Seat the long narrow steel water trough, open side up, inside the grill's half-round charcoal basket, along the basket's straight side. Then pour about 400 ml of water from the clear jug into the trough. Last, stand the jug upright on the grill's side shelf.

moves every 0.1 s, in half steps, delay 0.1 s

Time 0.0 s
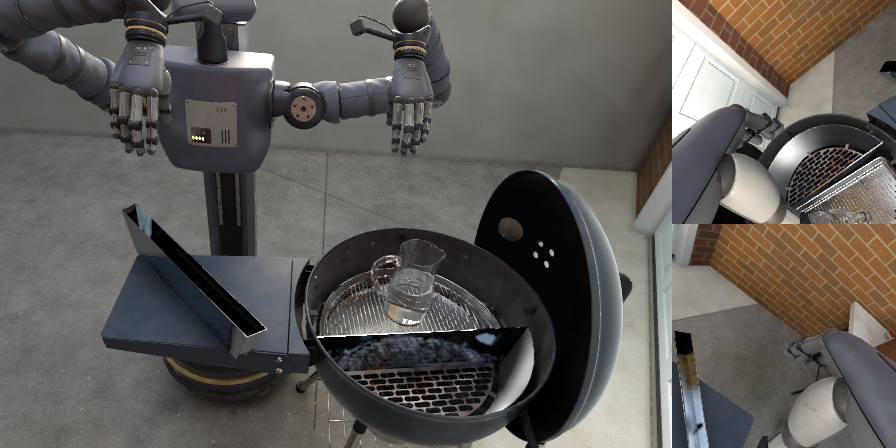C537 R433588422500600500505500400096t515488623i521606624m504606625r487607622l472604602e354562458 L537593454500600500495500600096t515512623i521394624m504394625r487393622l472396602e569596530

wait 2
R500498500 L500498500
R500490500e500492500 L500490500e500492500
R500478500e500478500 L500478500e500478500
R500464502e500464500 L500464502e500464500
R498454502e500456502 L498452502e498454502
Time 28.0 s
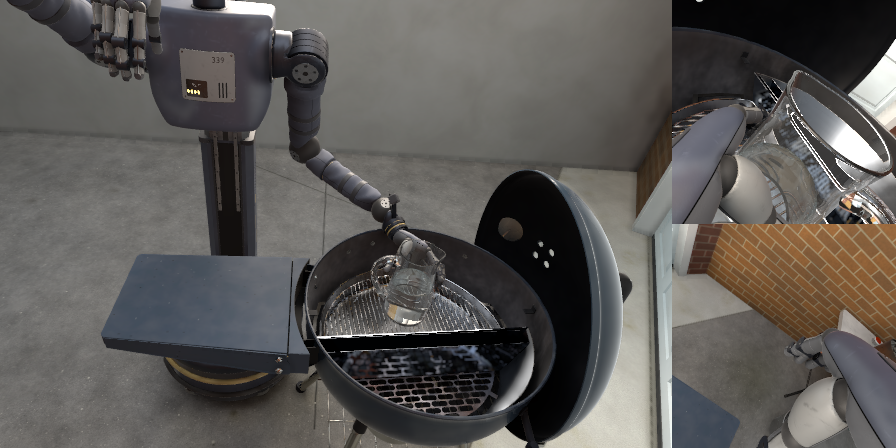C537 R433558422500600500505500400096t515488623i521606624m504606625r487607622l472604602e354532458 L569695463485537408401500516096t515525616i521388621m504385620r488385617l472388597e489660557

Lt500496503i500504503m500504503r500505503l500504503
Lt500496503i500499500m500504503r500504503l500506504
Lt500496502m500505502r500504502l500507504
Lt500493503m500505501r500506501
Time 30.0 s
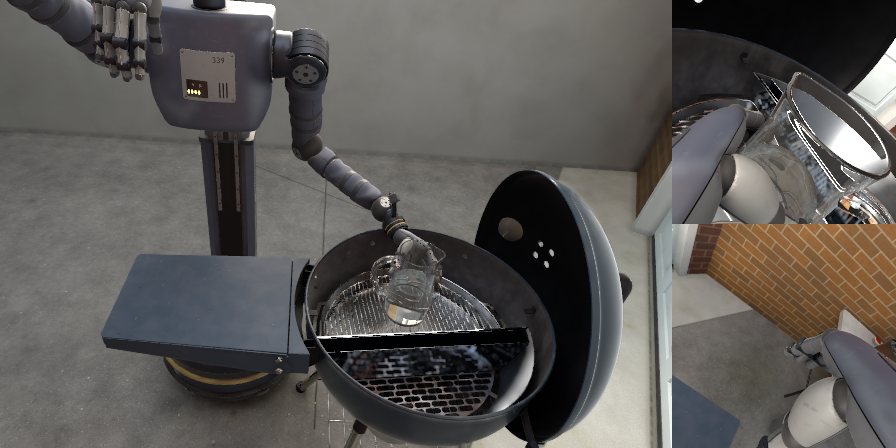C537 R434558422500600500505500400096t515488623i521606624m504606625r487607622l472604602e354532458 L569694463485538409401500516096t510511622i520395624m502394625r487393621l472399604e493657562

L498452502t506452500i500525505m502517501r501506502l500503501e526478534
L497454504t508452500i500525504r501507502l500501500e523482527
L499468504t506452500l500496498e514490516
Le505496505
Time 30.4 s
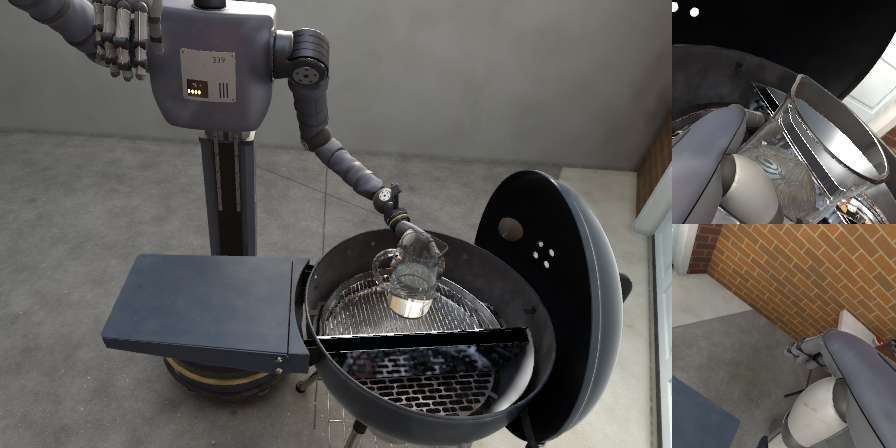C537 R434558422500600500505500400096t515488623i521606624m504606625r487607622l472604602e354532458 L569686463485538409401500516096t508510622i520395624m502394625r486391621l472398603e498654568

hold
Lt511453500i500524504r501509502l500502501
L497492504
hold
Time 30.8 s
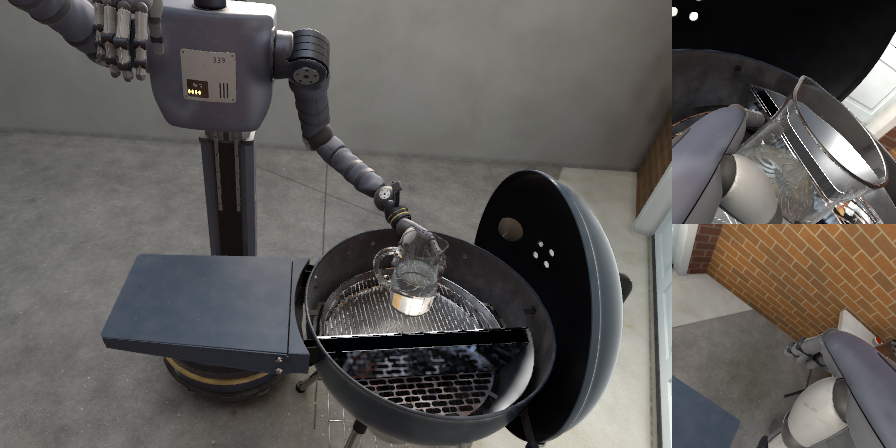C537 R434558422500600500505500400096t515488623i521606624m504606625r487607622l472604602e354532458 L569686463485538408401500516096t507510622i520395624m502393625r486391621l472396603e498654568

L497486504i500526505m501519501r501509502l500499499
L499472504e497498504
L499454504e499496508
L497440504500500500500e490500501
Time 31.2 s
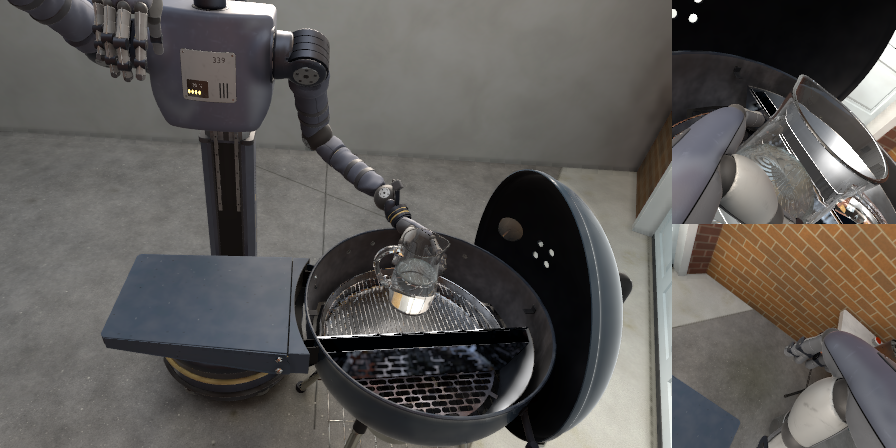C537 R434558422500600500505500400096t515488623i521606624m504606625r487607622l472604602e354532458 L569683463485538408401500516096t508509622i519394623m502393625r486391621l472396602e497653569

L496432501
L496430497500500502500
L494436485499498504500
L490446468497496508500
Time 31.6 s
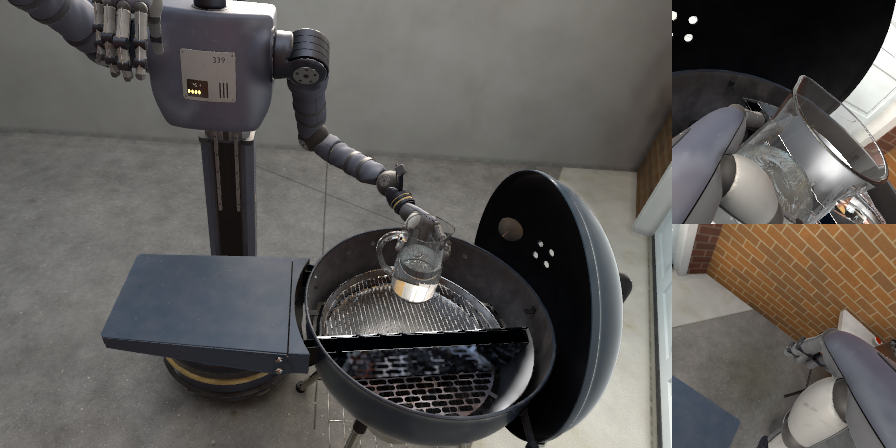C537 R434558422500600500505500400096t515488623i521606624m504606625r487607622l472604602e354531458 L569670462485538409401499516096t509510623i519394623m502393625r486391620l472396602e493656564

L488462454496496512500
L487476446496496514500
L485486442496496516500t509453500r502508502l500499500
L485488442498496516500e496520439
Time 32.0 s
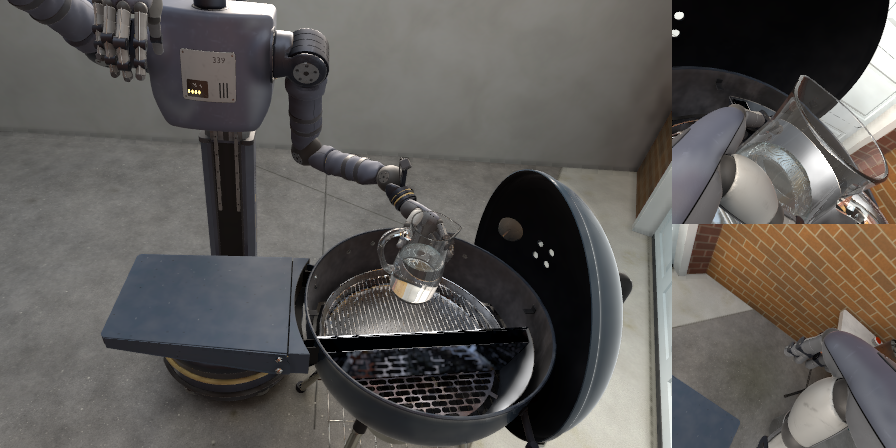C537 R434558422500600500505500400096t515488623i521606624m504606625r487607622l472604602e354532458 L567665451485535407401490512096t509510623i519393623m501392625r486390620l472396602e490662549

L483488443498494516500e510512455
L485488446496494516500t507453500i501527505r501507502l500503501e519508466
L485490444496496516500e523506467
L485490444498496516500e525504465
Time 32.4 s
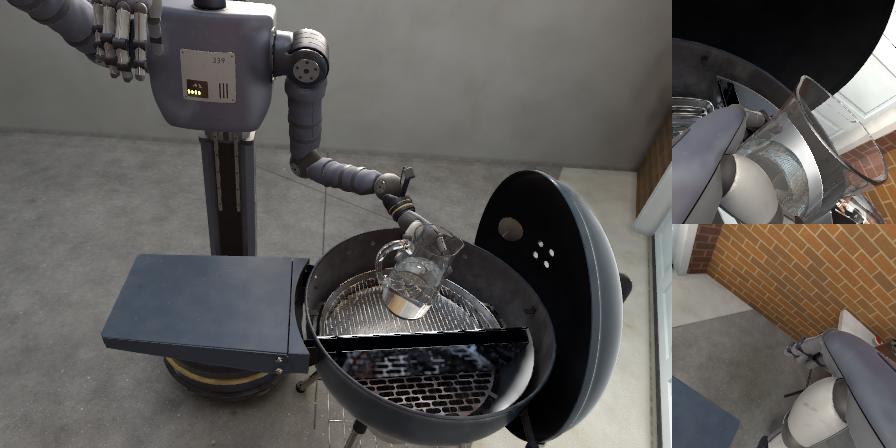C537 R434558422500600500505500400096t515488623i521606624m504606625r487607622l472604602e354532458 L564664438485531406403478509096t507510622i520393623m502392625r486390620l472396602e493665540

L485488444498494518500t510453500i500527505l500499500e525502465
L485490446498494518500e527502465
L486492454497496520500e528500471
L488494466497498524500t510453500m502520502l500503502e527498481
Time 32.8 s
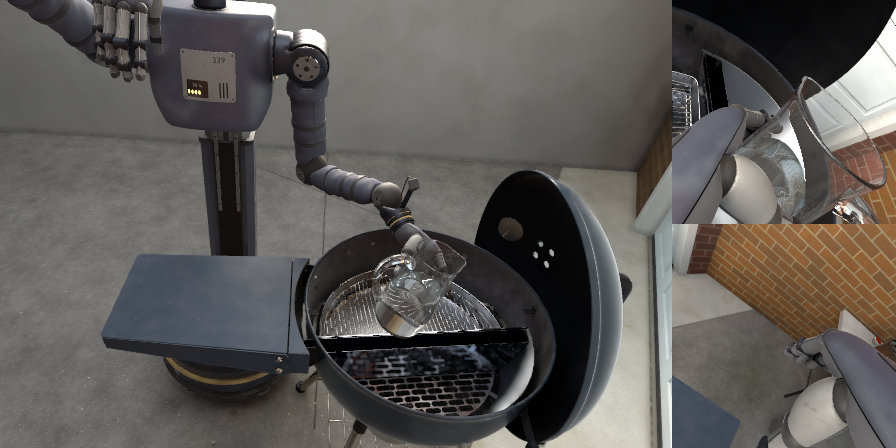C537 R434558422500600500505500400096t515488623i521606624m504606625r487607622l472604602e354532458 L562664424485527405406466506096t505509622i520393623m502391624r486389620l472394601e498665533

L488496480496498528500e529496494
L489500491494498528500e531496506
L492500499495498526500e533494512
L492500503497500526500e534492517
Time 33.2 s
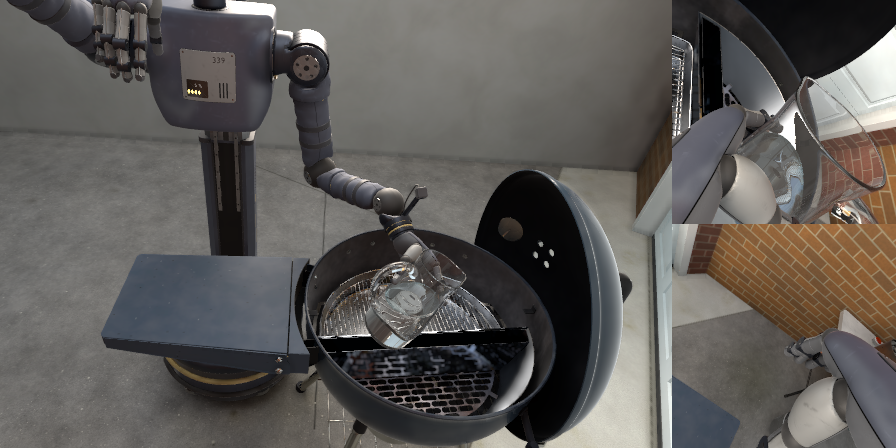C537 R434558422500600500505500400096t515488623i521606624m504606625r487607622l472604602e354532458 L560666419482521404414450505096t503509622i521393623m502391625r487388619l472394601e505664533

L492500503497500526500e528492514
L494502503497500526500
L496500503497500524500
L496500503497500520500
